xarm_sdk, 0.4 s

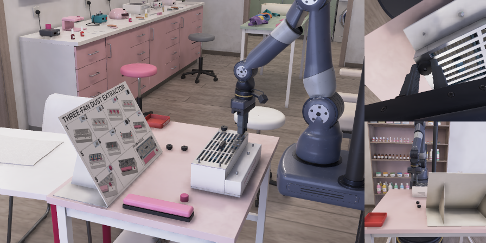R 335 -48 109, -1 0 -100, 16 99 0, 24. Base. Camera -3 1469 718, 33 -87 -35, -93 -36 2
arm.set_servo_cartesian([334.9, -47.9, 108.9, -180.0, -0.3, 170.7])
arm.set_gripper_position(183)
base.move(0.0, 0.0, 0.0)

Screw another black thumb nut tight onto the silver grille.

arm.set_servo_cartesian([335.1, -47.7, 108.7, -179.7, 0.1, 118.5])
arm.set_gripper_position(106)
base.move(0.0, -0.1, 0.0)
